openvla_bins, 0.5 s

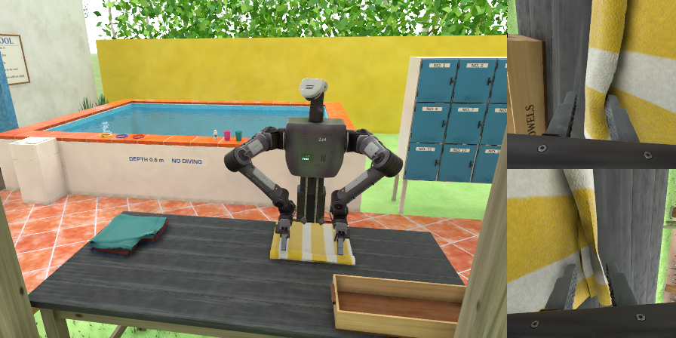R 136 365 1541, -12 86 -50, -10 -51 -85, 34. L 384 376 1503, -12 86 -50, 10 51 85, 34. Base. Camera 898, -1 -94 -34

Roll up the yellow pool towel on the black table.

131 113 132 144 130 124 85 130 114 131 145 129 125 86 128 128 128
